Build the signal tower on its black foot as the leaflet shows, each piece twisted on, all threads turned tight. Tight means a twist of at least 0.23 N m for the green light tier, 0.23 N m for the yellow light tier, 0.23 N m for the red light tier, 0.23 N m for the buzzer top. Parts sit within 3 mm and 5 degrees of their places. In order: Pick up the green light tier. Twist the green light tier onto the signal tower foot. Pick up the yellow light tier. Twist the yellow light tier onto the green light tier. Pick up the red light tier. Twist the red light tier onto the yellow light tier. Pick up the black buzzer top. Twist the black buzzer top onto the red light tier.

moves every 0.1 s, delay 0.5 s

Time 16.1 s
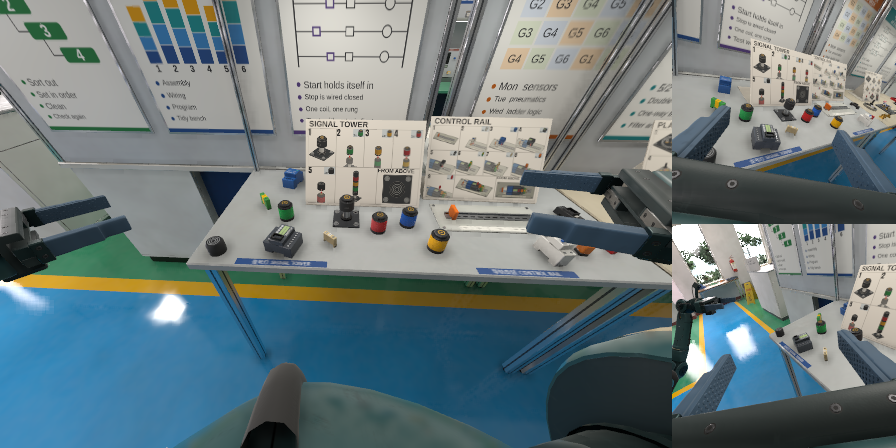C539 R558535308415515550551503586110e621575225 L416550319561515578579488440110e395600229

hold
B501499496
B503498487
B506496474
B509493461
B512491450
B515489439
B516488432
B517487426
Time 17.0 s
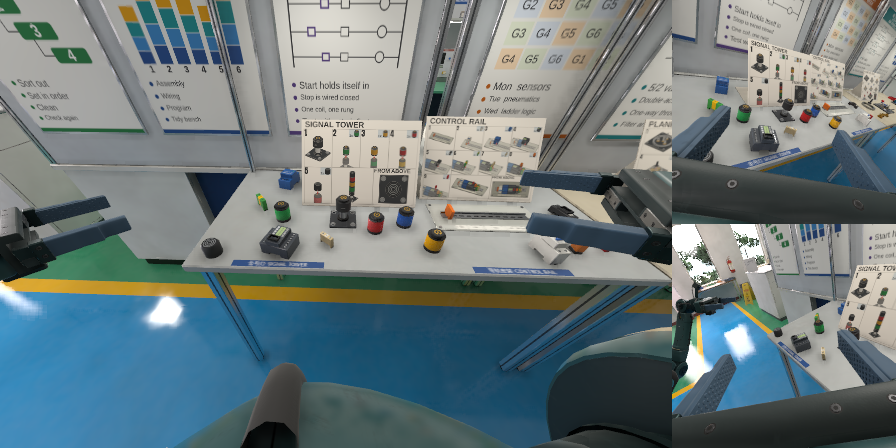C539 R558535308415515550551503586110e621575225 L416550319561515578579488440110e395600229

B518486422
B518485422
B518485423
B517487426
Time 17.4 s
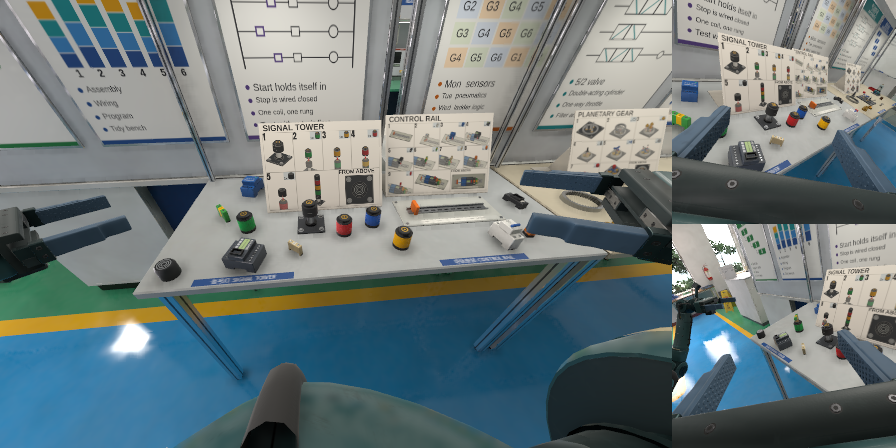C539 R558535308415515550551503586110e621575225 L416550319561515578579488440110e395600229

B516488433
B514490441
B511491451
B508493462
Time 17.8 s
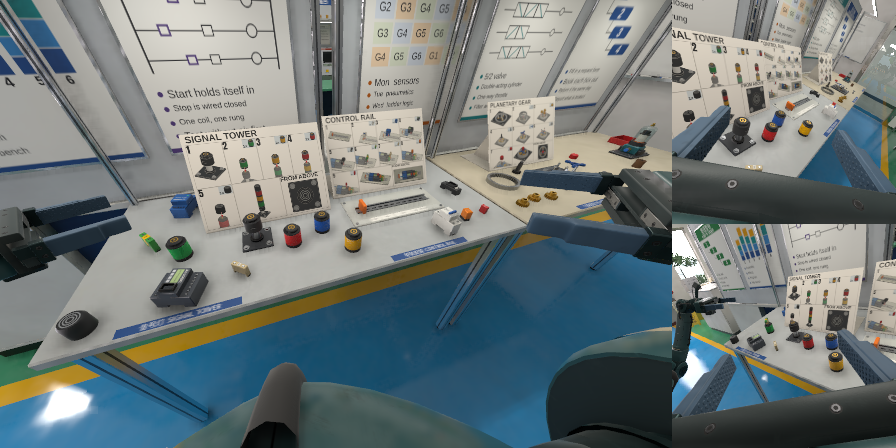C539 R558535308415515550551503586110e621575225 L416550319561515578579488440110e395600229

B506496475
B503498488
hold
hold
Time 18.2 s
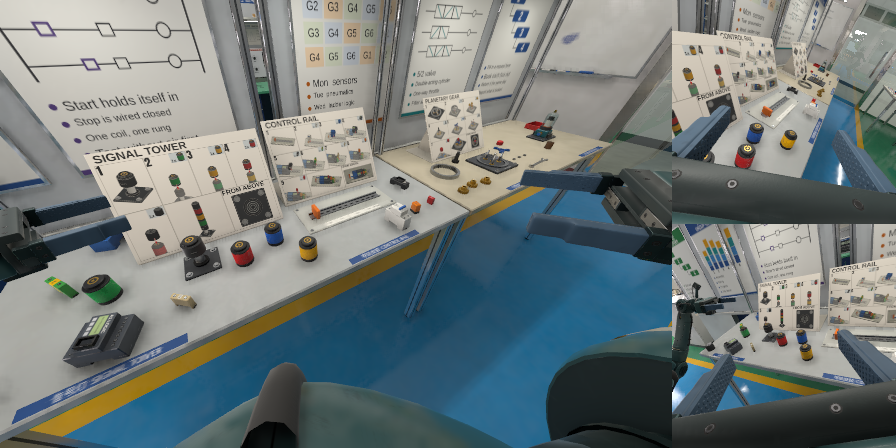C539 R558535308415515550551503586110e621575225 L416550319561515578579488440110e395600229

hold
hold
hold
hold
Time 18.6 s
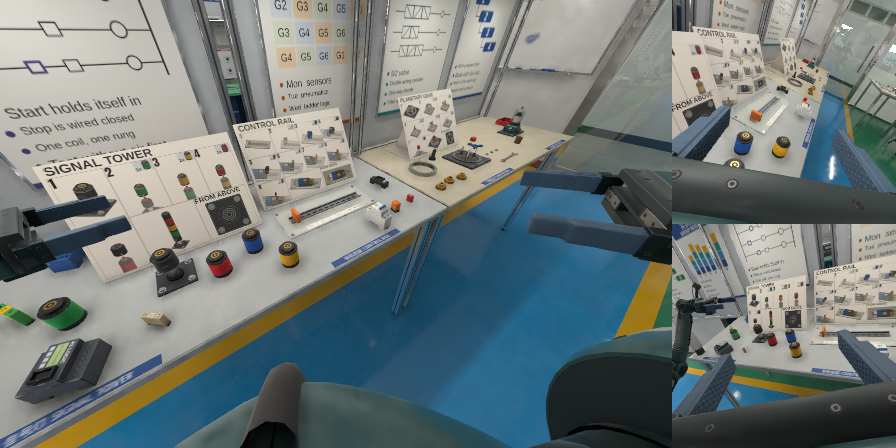C539 R558535308415515550551503586110e621575225 L416550319561515578579488440110e395600229

L485511498496499503466
L469522496492498506500
L456531495489497509500
L450537494488496511500
L446539493487496512500
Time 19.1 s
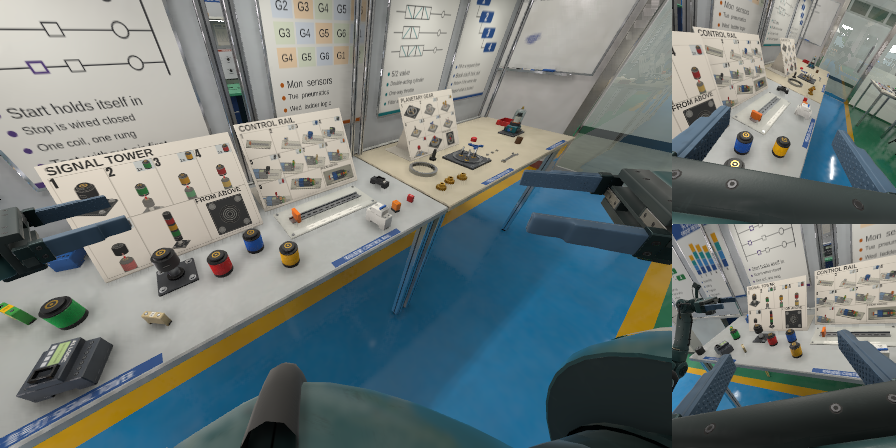C539 R558535308415515550551503586110e621575225 L416550319561515578579488440110e395600229

L445539493486496512500e484483489
L445539493486496512500e484482492
L445539493486496512500e484481493
L444539492486496512500e484480495
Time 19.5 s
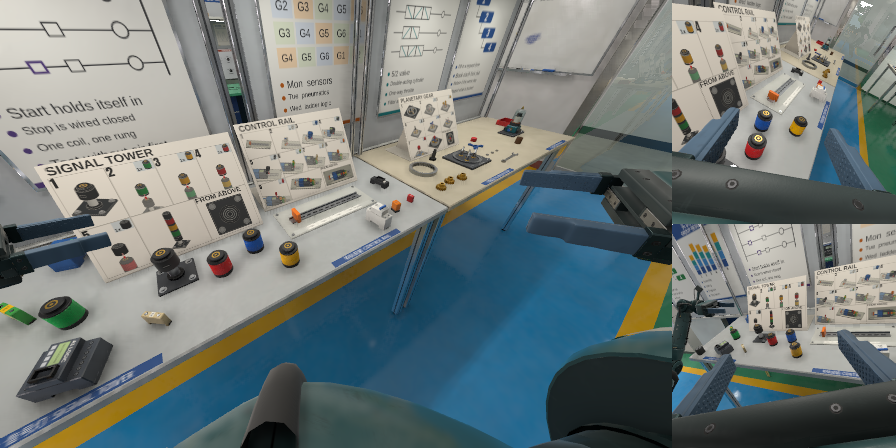C539 R558535308414515550551503586110e621575225 L400562316555532577583489445083e390596223

L446537492486496512500e485480497
L451533493487496511500
L458528494489497510500
L469521495493498507500
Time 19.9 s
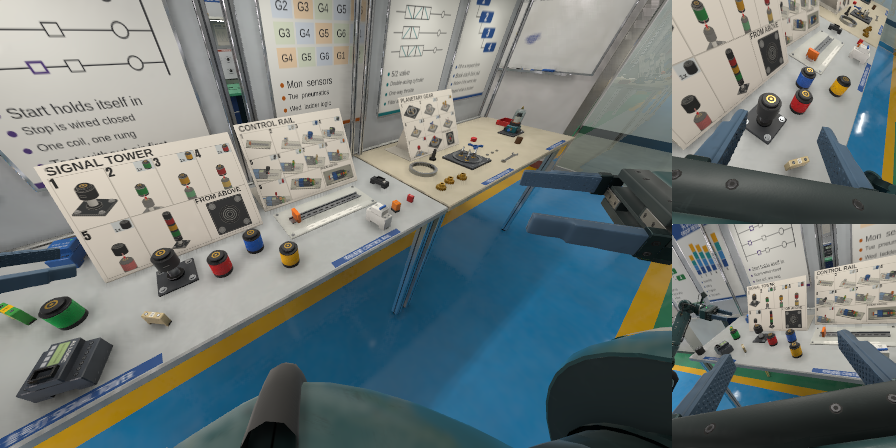C539 R558535308415514550551503586110e621575225 L377578313544556571587493451076e383588219

L478515497495498505500
L489507499
hold
hold
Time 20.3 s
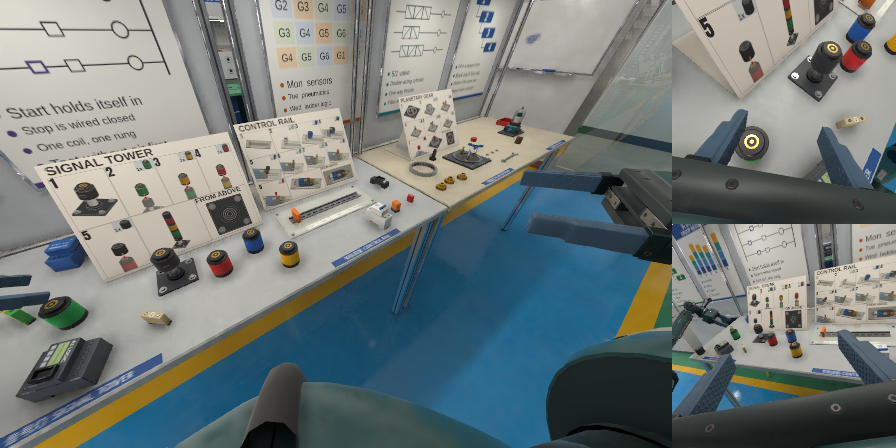C539 R558535308415514550551503586110e621575225 L356592310531573560590498456076e378580218

hold
L502513502
L504526504499500500496
L505532506
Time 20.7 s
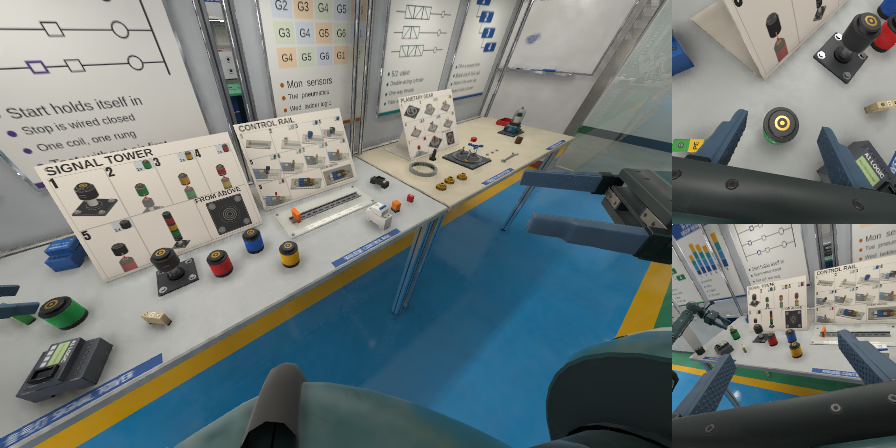C539 R558535308415514550551503586110e621575225 L350596309527577558591500458076e376578219

L505529508500499500495e509514505
L505526509
L504521509
L503515507
L503511505
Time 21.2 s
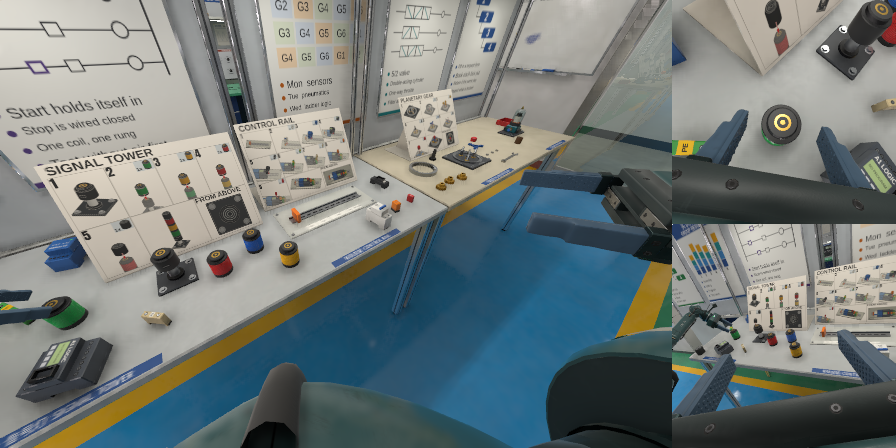C539 R558535308415515550551503586110e621575225 L352604310527578557591500458072e378581219

hold
L500502501500500500497
hold
L500500500500500500460
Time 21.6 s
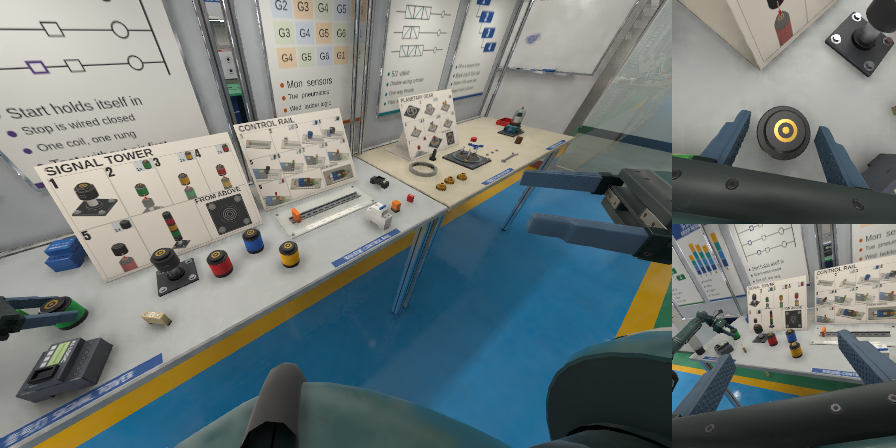C539 R558535308415515550551503586110e621575225 L353614314527578557591500458070e381585221

L500499500500500500460
L500499500500500500460
L500500500500500500460
L500500500500500500490
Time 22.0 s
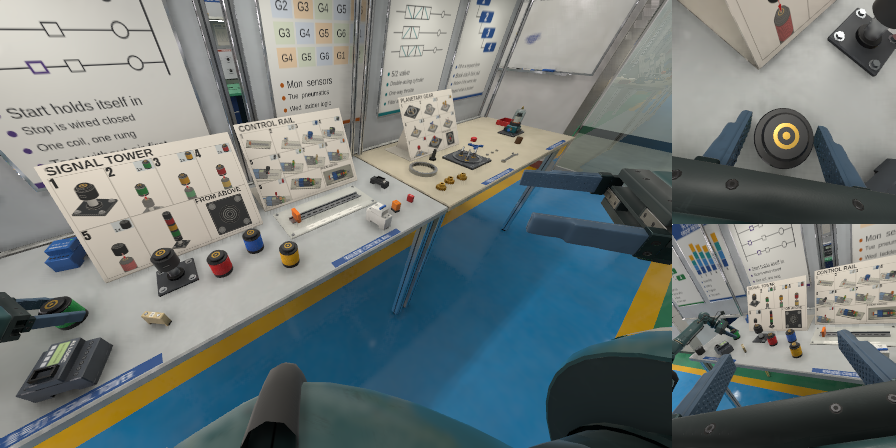C539 R558535308415515550551503586110e621575225 L354615314527578557591500458067e381586222

L500500500500500500490
L500500500500500500490
hold
hold
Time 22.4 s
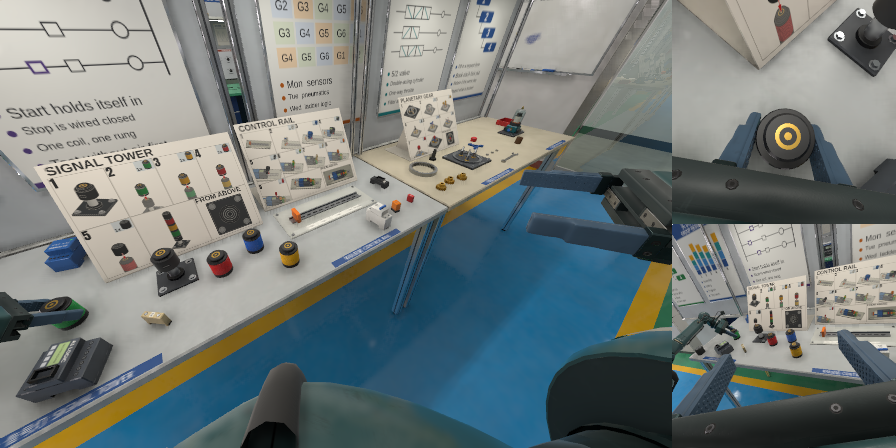C539 R558535308415515550551503586110e621575225 L354615314527578557591500458049e381586222

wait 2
L504481501500498500500
L510462503500495500500
L522451508500488500500e497495495
L536454512500482500500e501501498
L548462517500475500500e504506503
L555472519500471499500e505507512
L559481520500468499500e508510526
L559486519500468499500e512512540
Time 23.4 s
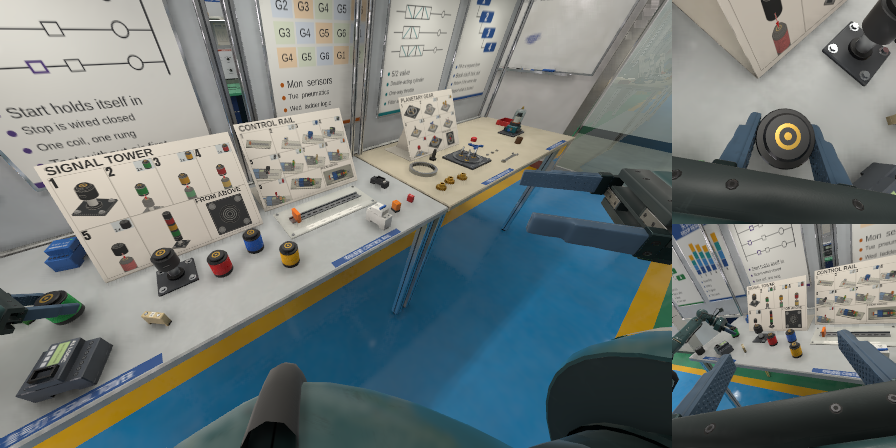C539 R558535308415514550551503586110e621575225 L356605315523578558593500463049e380584220

L556491518501470499500e513507547
L549495516501473499500e509497547
L536497511500480499500e504492538
L525499507500487499500e503492528
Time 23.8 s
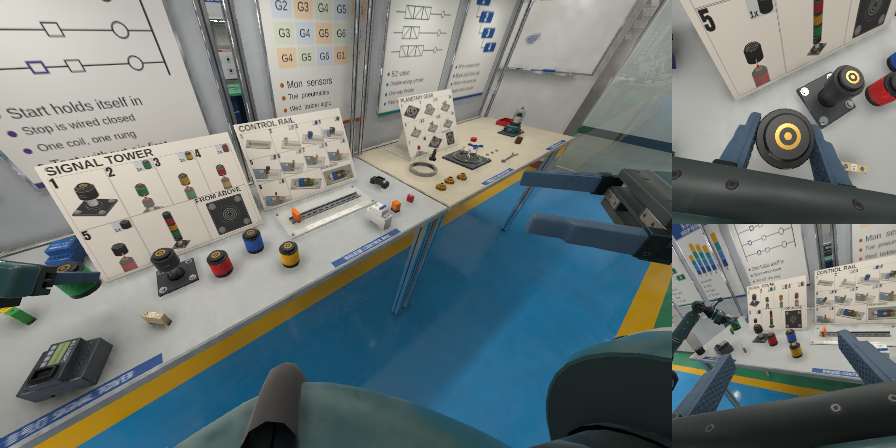C539 R558535308415515550551503586110e621575225 L376591323500578562600501500049e382587225

L513500504500494499500e502495514
hold
hold
hold
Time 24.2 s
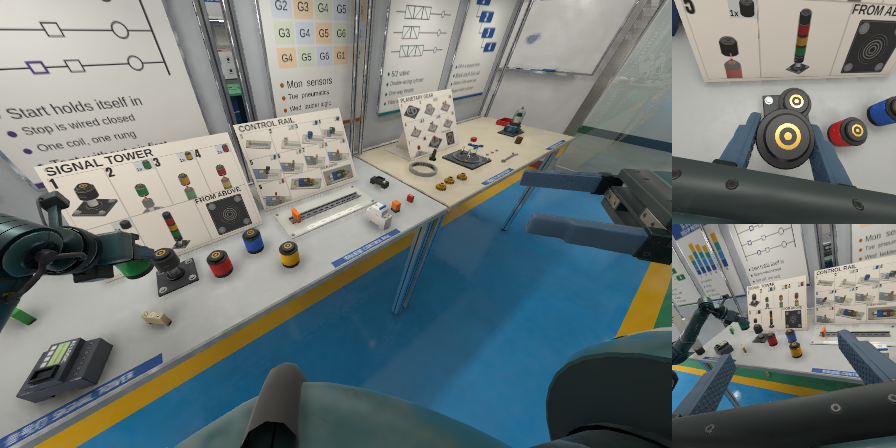C539 R558535308415515550551503586110e621575225 L398587330474578558592501540049e386587244

hold
L491500511500499500500e493490503
L482501522e487480505
L477503527e488479506
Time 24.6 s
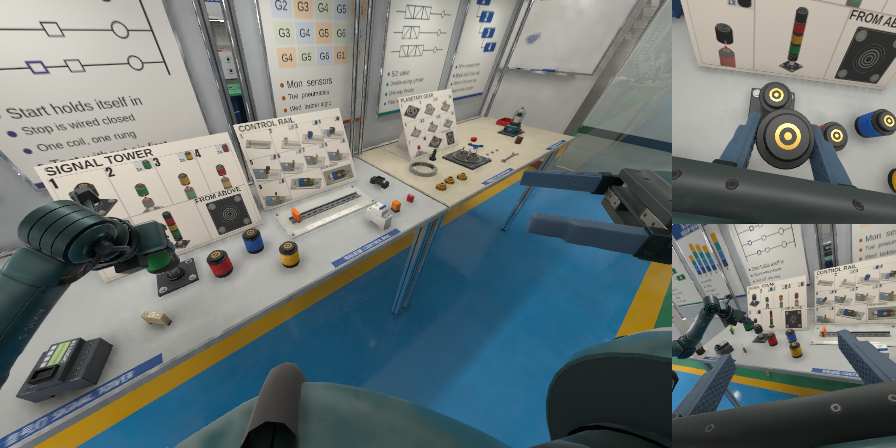C539 R558535308415515550551503586110e621575225 L403587331470578555588500548049e386586247

L479505524e494488505
L484507518
L491509511
L496508505
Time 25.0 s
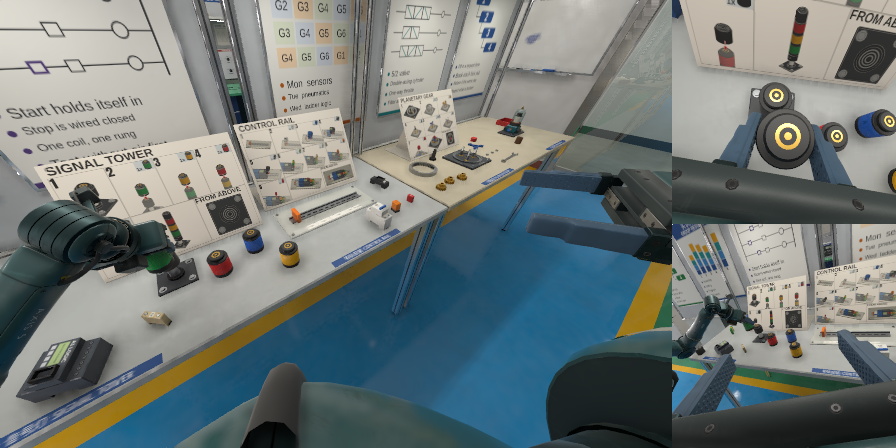C539 R558535308415514550551503586110e621575225 L401587334469578555587500548049e383581249

L499508502
L500508501
L500509500500499500500
L500506499
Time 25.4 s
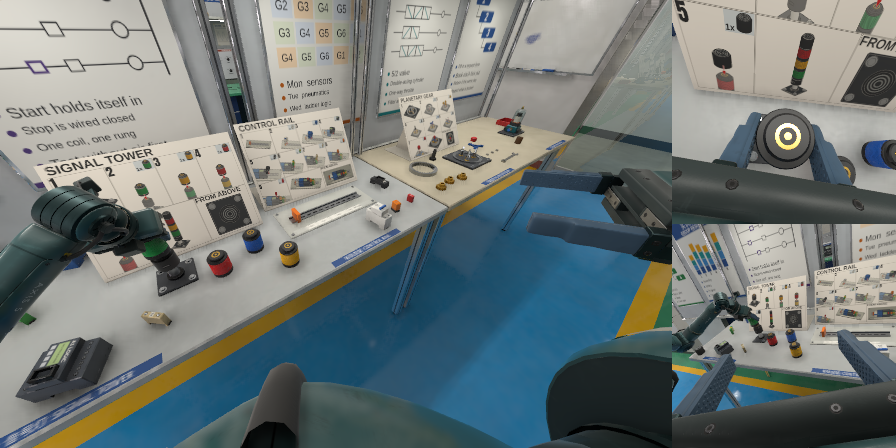C539 R558535308415515550551503586110e621575225 L393590343470578555587500548049e382579250

hold
hold
L500504500500507500500
L501503501500515500500
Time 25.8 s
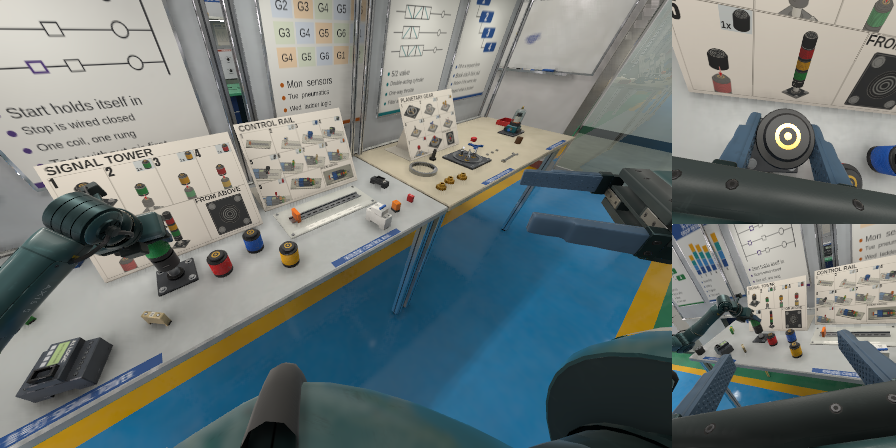C539 R558535308415515550551503586110e621575225 L392593344470578555588500548049e383580249

L502503501500524500500
L502503501500530500500
L503503501500535500500
L503503500500538500500
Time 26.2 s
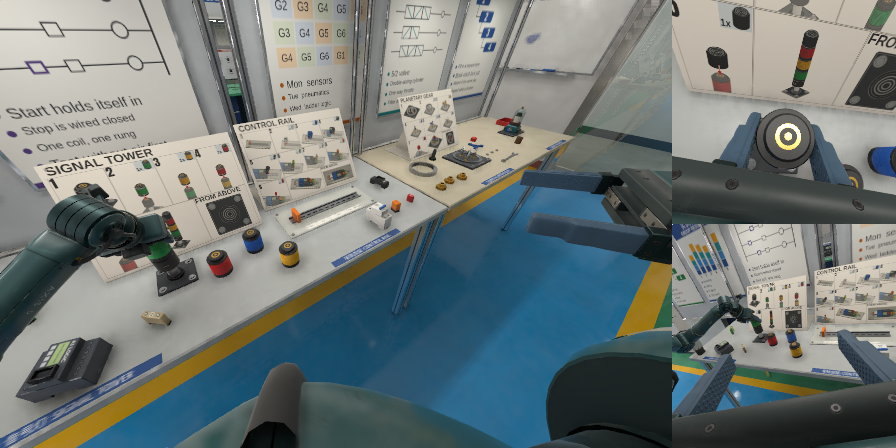C539 R558535308414514550551503586110e621575225 L392593344471577556589500546049e382579249

L503503500500539500500
L502503499500539500500
L501503499500539500500
L500503499501538501500
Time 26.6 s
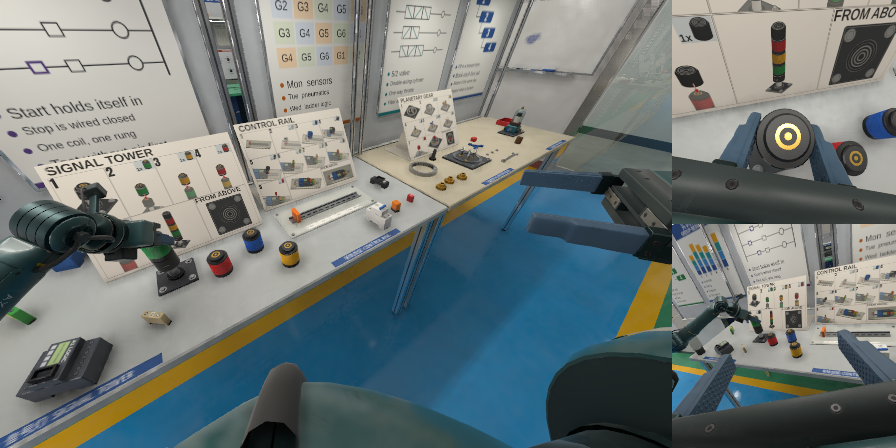C539 R558535308414514550551503586110e621575225 L394593345496578563600500507049e377575242

L500503499501537501500
L499503499501534501500
L498503499501526500500
L497503500501518500500
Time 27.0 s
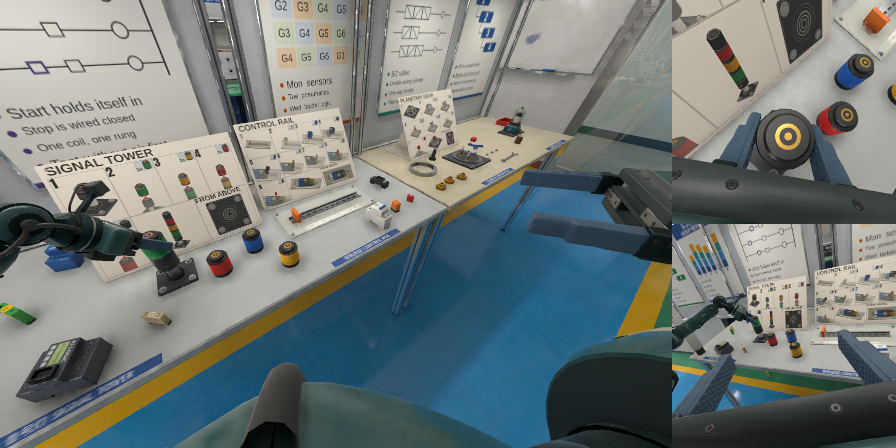C539 R558535308415514550551503586110e621575225 L395593344531578555588499452049e375572242

L496503501501512501500
L496503501501507501500
hold
L495503502501502501500
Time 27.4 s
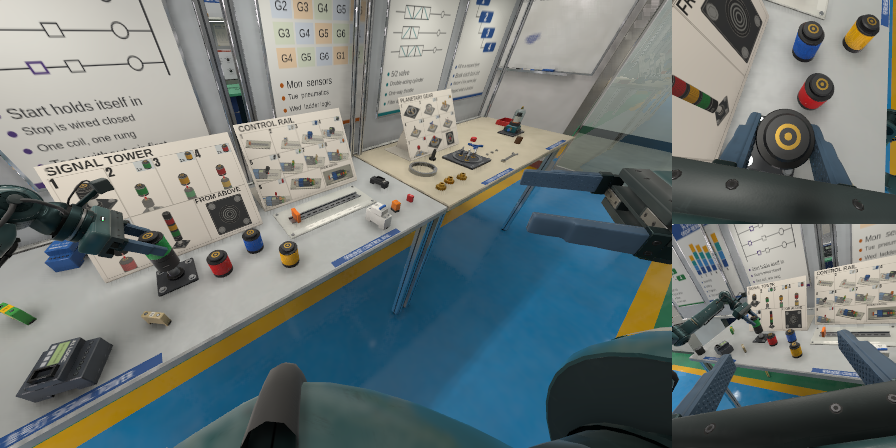C539 R558535308415514550551503586110e621575225 L397594343553577535556499417049e378570252

hold
hold
L499501501500500500500
hold
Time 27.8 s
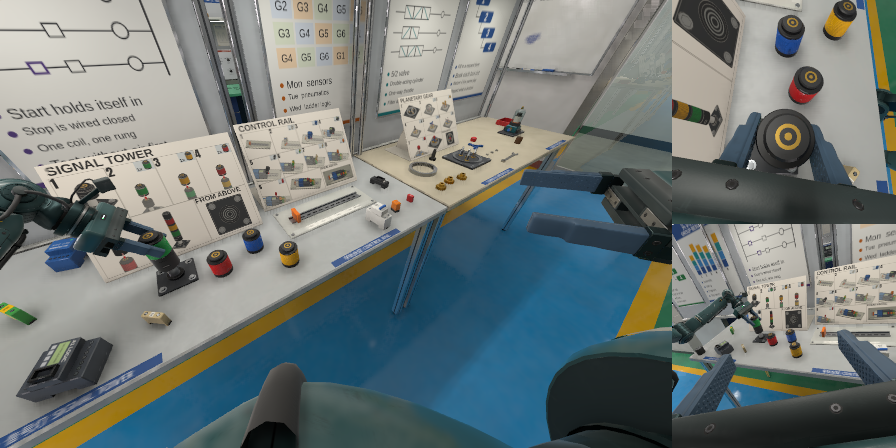C539 R558535308414514550551503586110e621575225 L397594343556577529547499412049e379569255

hold
hold
L500500500
hold
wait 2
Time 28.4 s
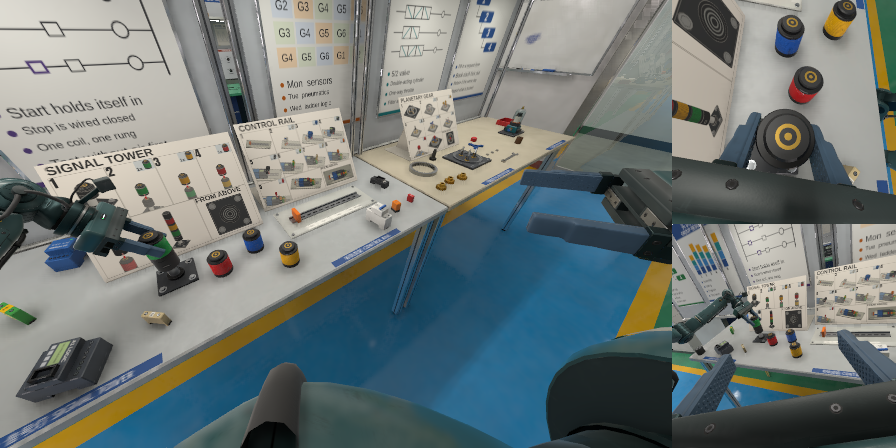C539 R558535308415514550551503586110e621575225 L397594343556577529547499412049e379569255

L500500500500500500527
hold
hold
hold
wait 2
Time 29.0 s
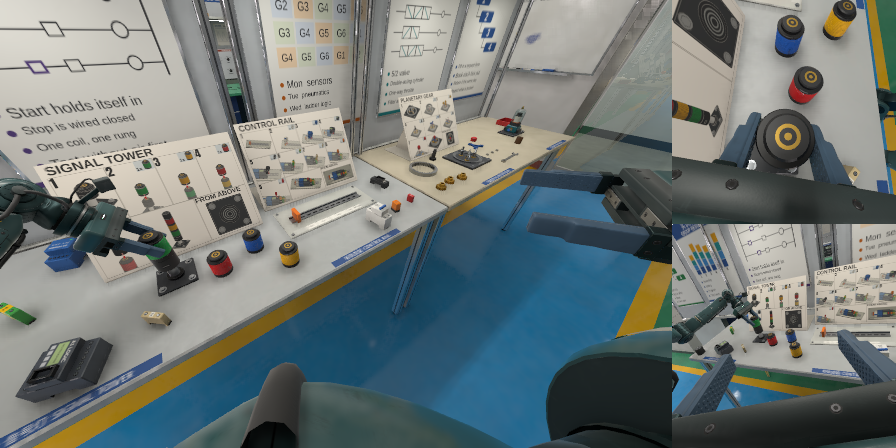C539 R558535308415514550551503586110e621575225 L397594343556577529547499412049e379569254

hold
L493491498500501500500
L482477494501502501500
L486465492501500501500
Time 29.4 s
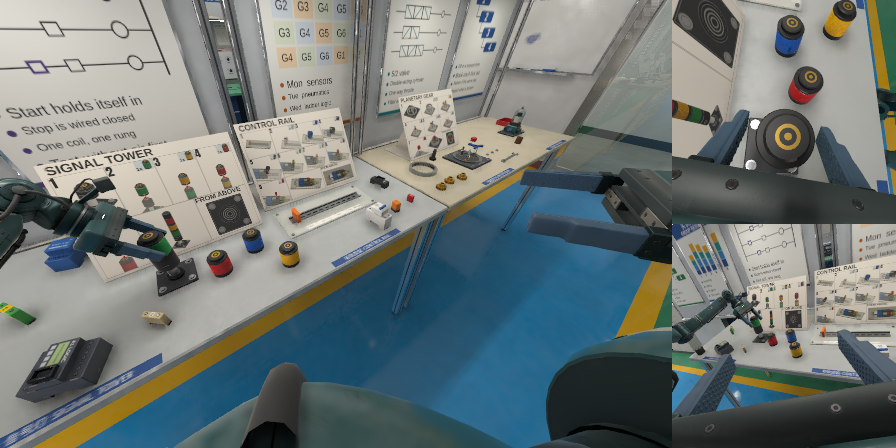C539 R558535308415515550551503586110e621575225 L397594343556577529547499412076e379569254

L505461493500496500500
L531469499500494500500
L553484505500492500500
L564500508500491499500
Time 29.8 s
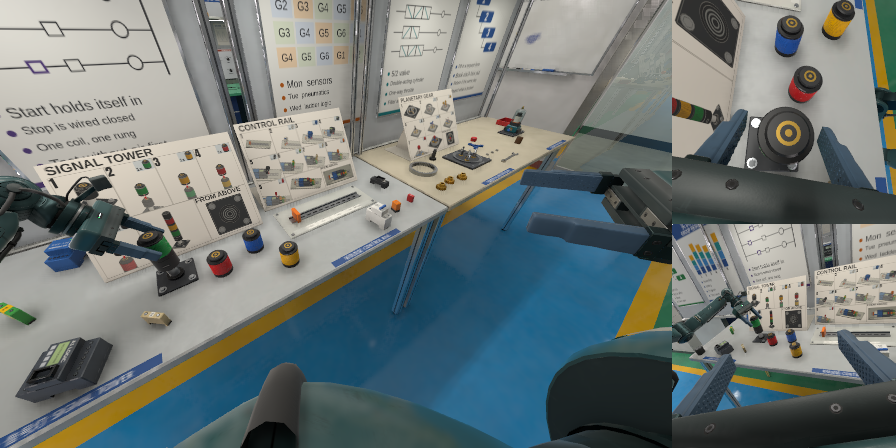C539 R558535308415515550551503586110e621575225 L394589341556577529546500411076e378567255

L567508509500491499500
L566514509500492499500
L565518510501492499500e519520516
L563522510501492499500
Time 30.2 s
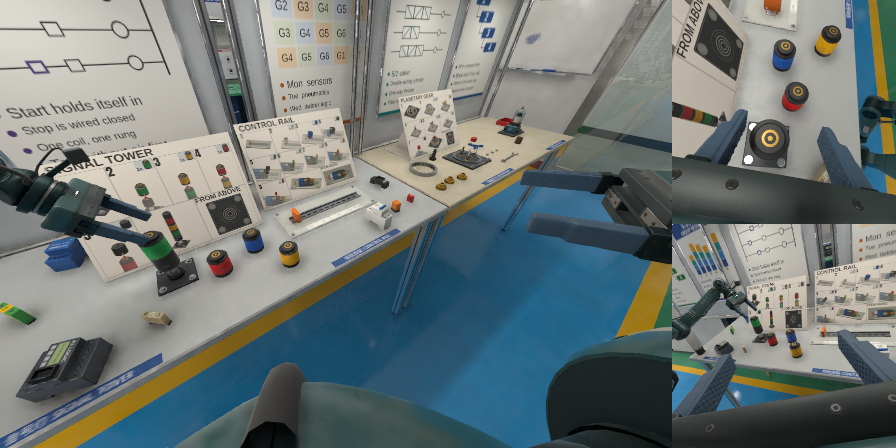C539 R558535308415514550551503586110e621575225 L404577341553578534553500415076e377565254

L562524509500492499500
L558524508500492500500
L552523508500493500500
L542519506501495499500
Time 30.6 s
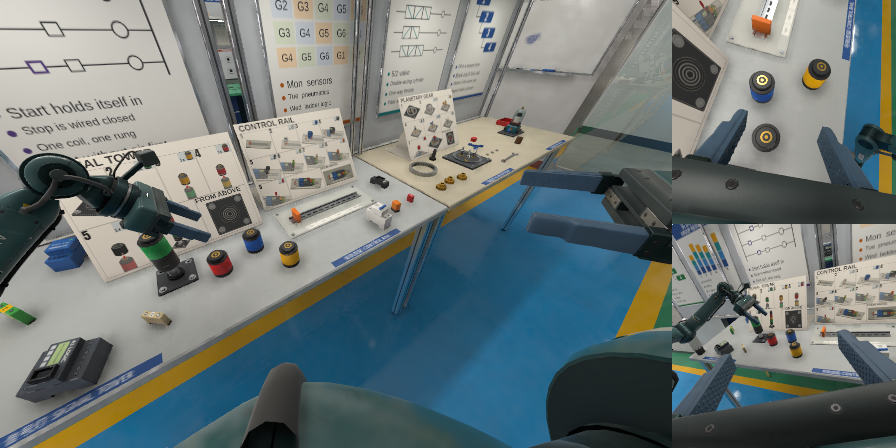C539 R558535308415515550551503586110e621575225 L432583345549577541563501423076e383572259

L529514504500496499500
L516508502500497500500
L506503501
L501501500
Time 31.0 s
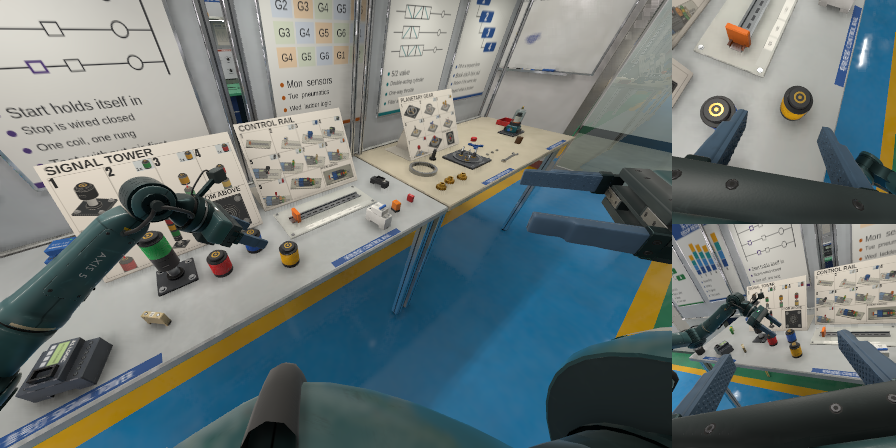C539 R558535308415515550551503586110e621575225 L456592349544577546572501430076e393579267

L500500500
hold
L501508503
L503520507500500499496
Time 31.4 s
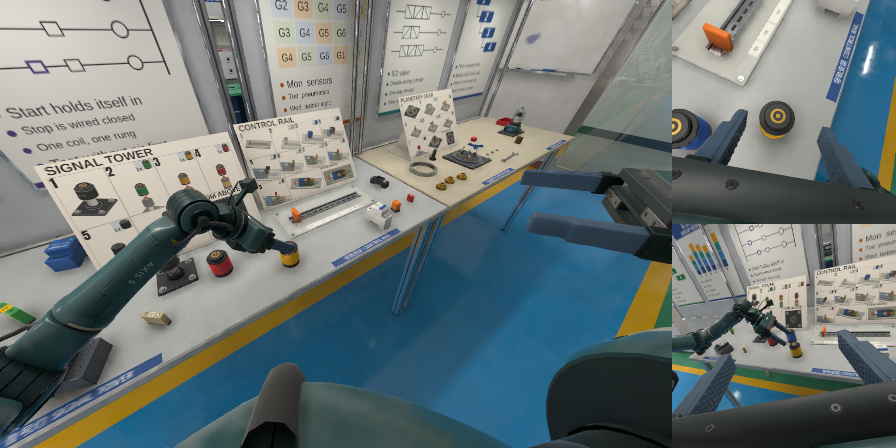C539 R558535308415515550551503586110e621575225 L465596351542577548575501433076e398582269

L505528510
L506529512500499500495
L506527511
L506523509
L505517507500500500500
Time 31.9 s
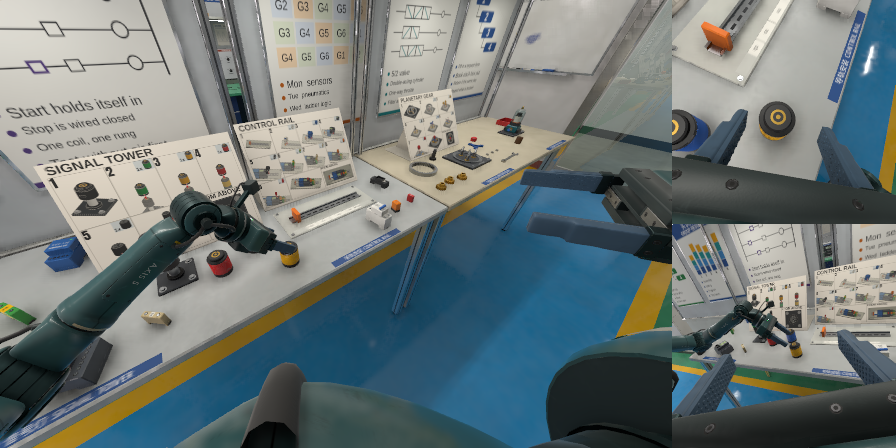C539 R558535308415514550551503586110e621575225 L465600352543577548574500433075e399583269

L505512505
L503508503
L501503501500500500497
hold
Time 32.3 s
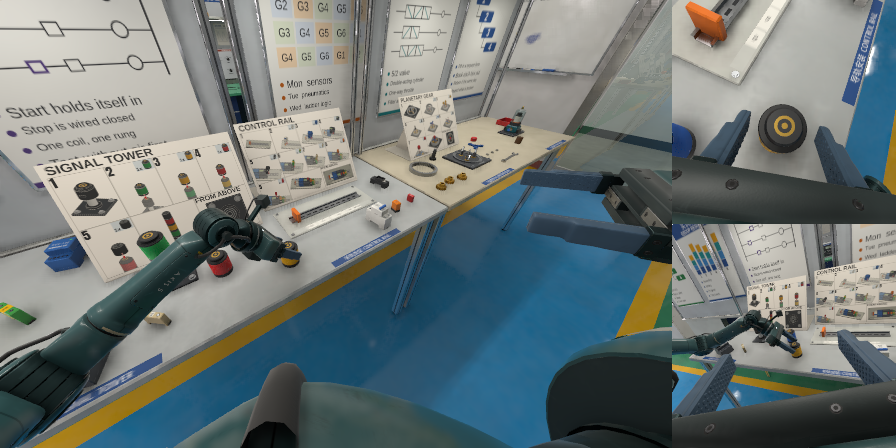C539 R558535308415515550551503586110e621575225 L468612356542577548575500434070e403587269

L500500500500500500460
L500500500500500500460
L500500500500500500460
L500500500500500500460
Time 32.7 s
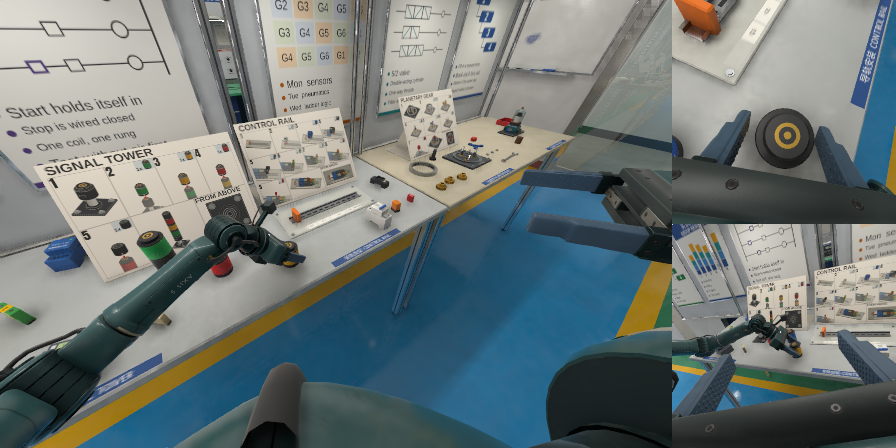C539 R558535308415515550551503586110e621575225 L469615358542577548575500434069e405588270

L500500500500500500490
L500500500500500500490
L500500500500500500490
hold
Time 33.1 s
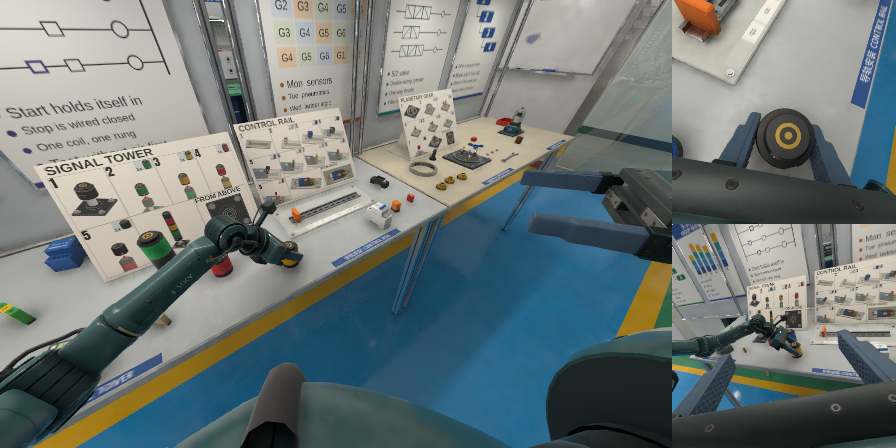C539 R558535308415515550551503586110e621575225 L469615358542577548575500434049e405588270

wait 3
L497483499500498500500
L493465498500496500500
L484451495500492500500
L474449490499486500500e485487499
L463451486499479500500
L455458483499474500500
L448465481500470500500
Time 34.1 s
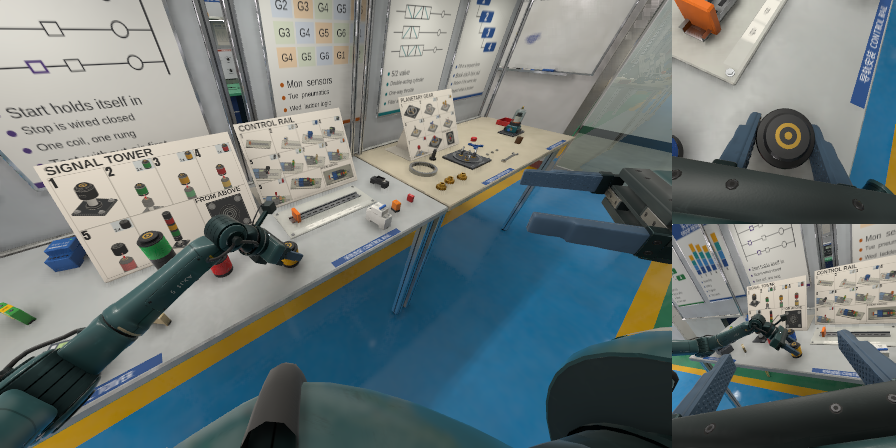C539 R558535308415515550551503586110e621575225 L469611357542577549576500435049e404586271

L444471479500467500500
L443477477499466500500
L443482476499466500500
L442485475499465500500e478481485
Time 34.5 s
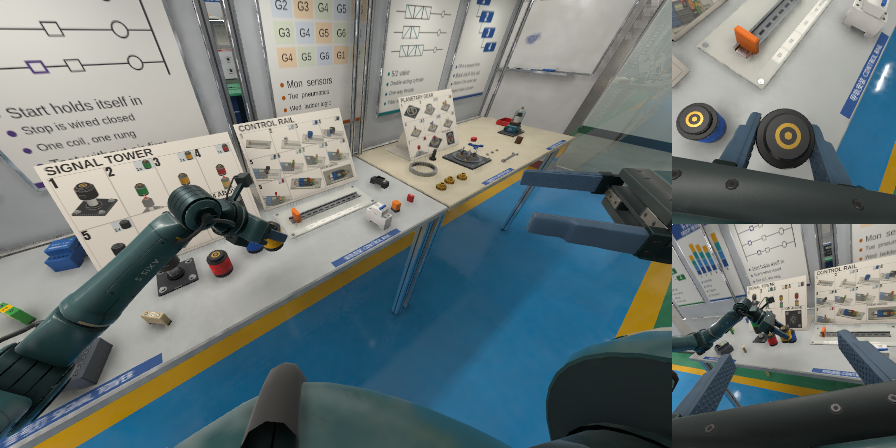C539 R558535308414514550551503586110e621575225 L456590353529577557589500455049e396580269

L442488475499466501500e472470483
L447490476499469501500e473467482
L455494479499474500500e479471483
L466496484499480500500e484476486
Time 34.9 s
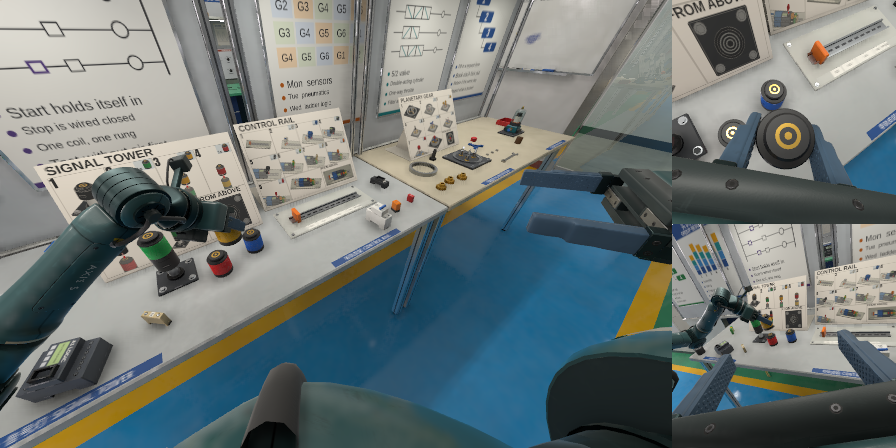C539 R558535308414514550551503586110e621575225 L434579344501577564600499499049e388576262

L477497489499487500500e489482490
L488498494499493500500e495489496
hold
hold
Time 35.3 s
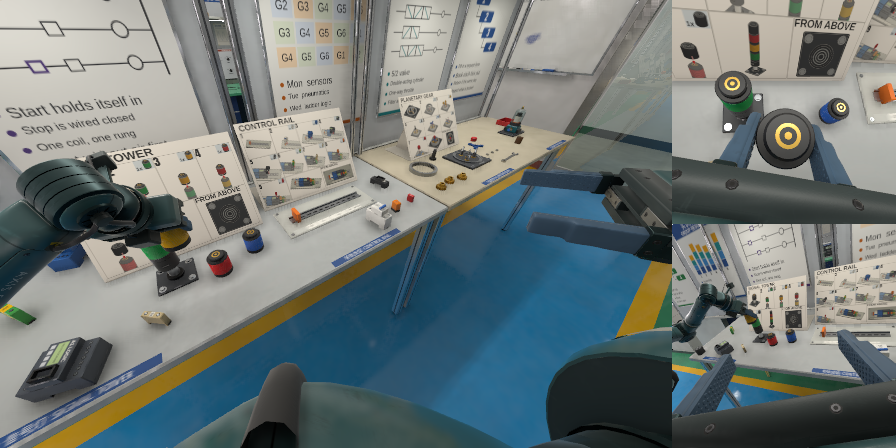C539 R558535308415514550551503586110e621575225 L411574333472577558590500544049e377564254

hold
L493500510
L486501519501500500500
L483502525
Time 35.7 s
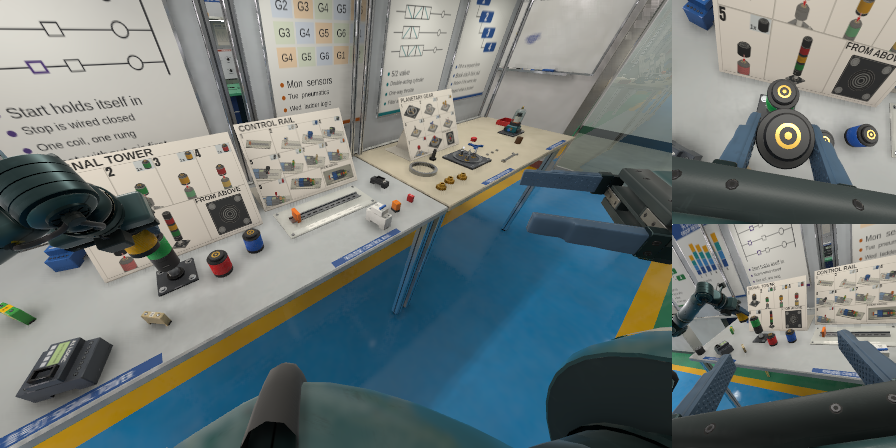C539 R558535308415514550551503586110e621575225 L403573329463577551581500559049e374559252

L483502524
L484503522
L487505518
L491507513
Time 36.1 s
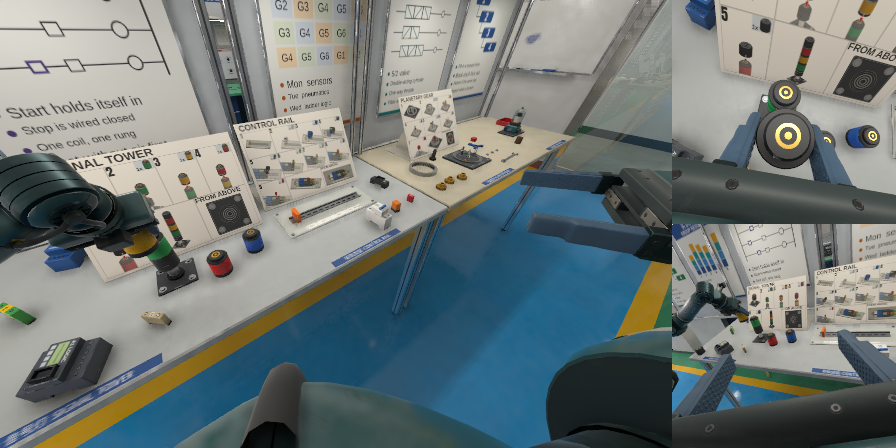C539 R558535308415514550551503586110e621575225 L401573332463577551581500559049e375559253

L495508508
L498508503
L500508501
L500508500
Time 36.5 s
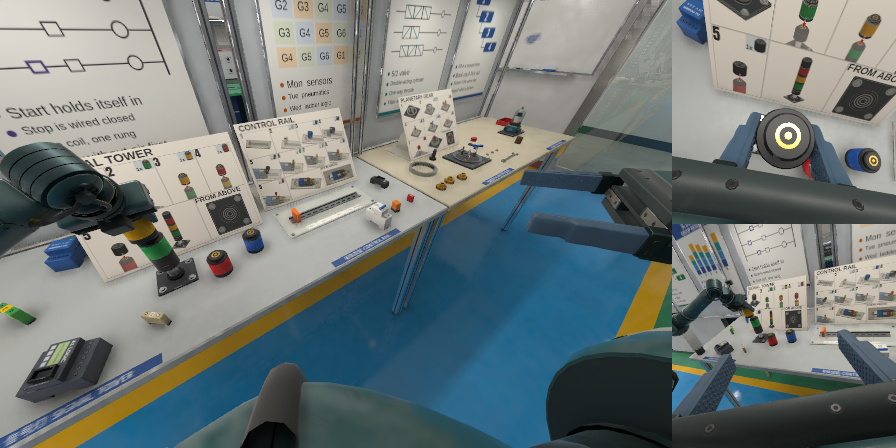C539 R558535308415515550551503586110e621575225 L394574341463577551581500559049e376560255

L500508500
L500506500
hold
hold
